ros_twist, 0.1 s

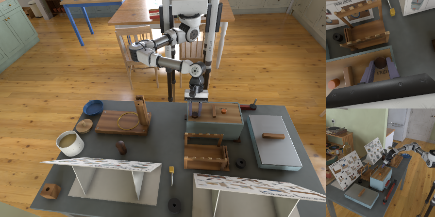R 742 57 158, 41 0 -91, 2 -100 0, 32. Base. Camera 1338 29 848, -66 -15 -74, -14 99 -8

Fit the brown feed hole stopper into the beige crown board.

twist: {linear: {x: 0.000, y: 0.000, z: 0.000}, angular: {x: 0.00, y: 0.00, z: 0.00}}
gripper: {position: 0.045}
cmd_vel: {linear: {x: 0.000, y: 0.000}, angular: {z: 0.00}}
